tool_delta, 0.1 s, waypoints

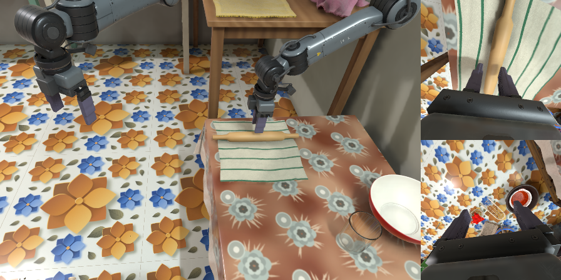R -315 455 543, 0 100 0, 91 0 -42, 94. L 188 636 719, 0 100 0, 7 0 -100, 35. Base. Camera 698, 3 70 71, 100 -4 0

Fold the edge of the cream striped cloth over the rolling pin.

R500500500 L499460505500500500493 B500500500
